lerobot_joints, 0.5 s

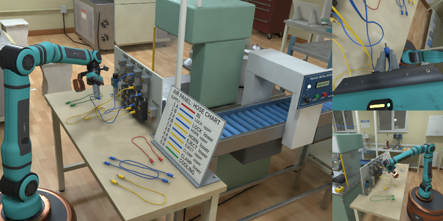R joints -18 4 106 -28 103 -97, 574 60 166, -33 -60 -73, -78 -25 57, 12. Camera -533 -1411 984, 68 59 -44, 68 -73 5
{"j1.pos": -18.2, "j2.pos": 3.6, "j3.pos": 105.7, "j4.pos": -28.4, "j5.pos": 103.4, "j6.pos": -96.8, "grip.pos": 11}

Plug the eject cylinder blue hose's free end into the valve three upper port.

{"j1.pos": -22.2, "j2.pos": 5.1, "j3.pos": 111.7, "j4.pos": -53.9, "j5.pos": 79.8, "j6.pos": -129.4, "grip.pos": 0}
